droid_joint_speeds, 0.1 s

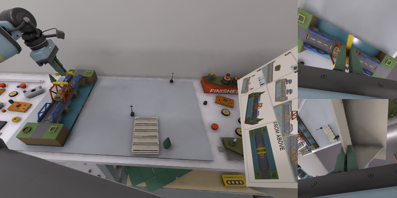R joints 128 62 -83 79 -56 101 -146, 480 -366 1255, 5 51 -86, -7 -86 -51, 3. L joints 96 65 -67 71 -87 94 -58, 523 508 1056, 10 -20 -97, -90 -44 0, 8. Torso joints 480. Base. Head 15 46. Camera 139 20 1403, 67 18 -72, 26 -97 0

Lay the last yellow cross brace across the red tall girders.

[0.00, 0.00, 0.00, 0.00, 0.00, 0.00, 0.00, 0.97, -0.18, 0.24, 0.01, 0.06, 0.11, -0.03, -0.66, 0.95, 0.000, 0.000, 0.000, 0.00, 0.00, 0.00]
